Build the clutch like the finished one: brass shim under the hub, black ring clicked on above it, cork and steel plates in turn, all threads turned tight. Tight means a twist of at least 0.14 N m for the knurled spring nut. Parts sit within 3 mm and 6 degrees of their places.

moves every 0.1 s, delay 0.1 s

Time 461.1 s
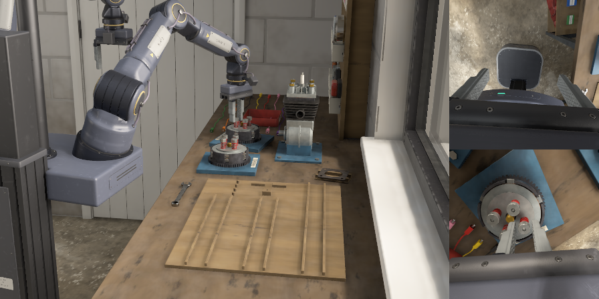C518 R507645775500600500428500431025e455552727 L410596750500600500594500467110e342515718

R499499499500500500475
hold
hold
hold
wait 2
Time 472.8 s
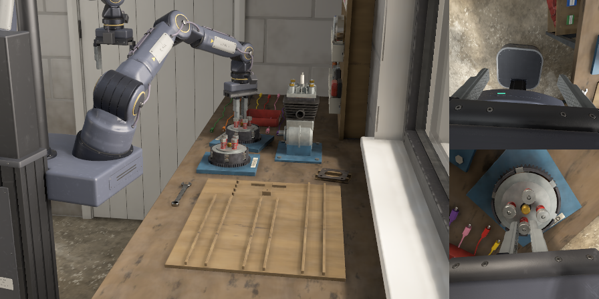C518 R511645783500600500415500447018e458560731 L410596750500600500594500467110e342515718

R499499499
R499494498
R499485499
R502480491
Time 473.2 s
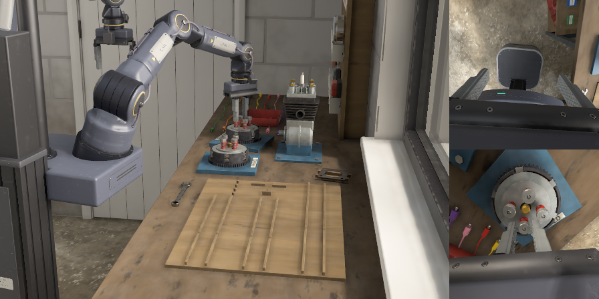C518 R511644783500600500415500447025e458560731 L410596750500600500594500467110e342515718

R507481477500502500500
R510490470500503500500
R508503473500502500500
R505512483
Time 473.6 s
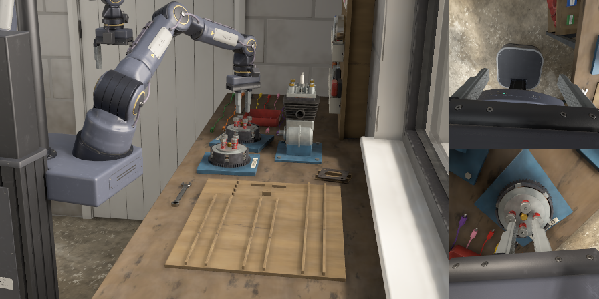C518 R514638775500600500414500449025e457553727 L410596750500600500594500467110e342515718

R502512492500501500500
R500510498
R499509500
R499507500
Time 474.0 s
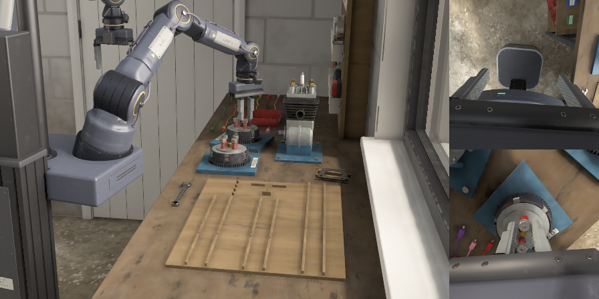C518 R515643771500600500413500451025e458553726 L410596750500600500594500467110e342515718

hold
R498499499500493499500
R498498499500480499500
R499499499500478500500
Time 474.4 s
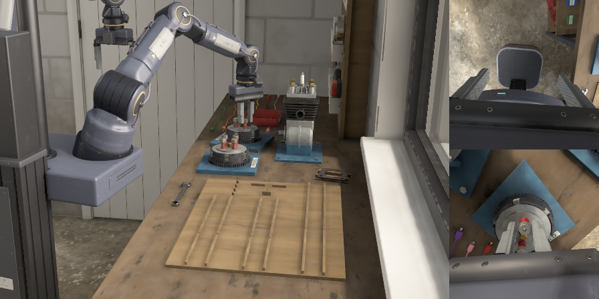C518 R515645771500600500415500447025e459554727 L410596750500600500594500467110e342515718

R500499499500488500500
R499499500500497500500
hold
R499499499
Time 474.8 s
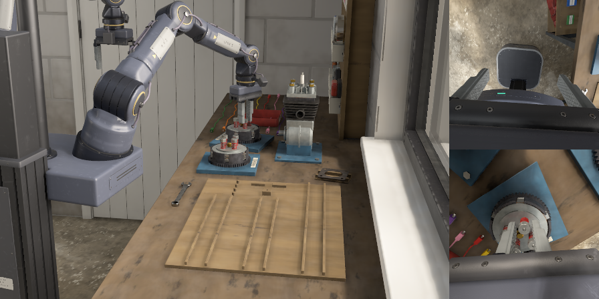C518 R515645771500600500427500431025e460553726 L410596750500600500594500467110e342515718

R499499499500500500475
hold
hold
hold
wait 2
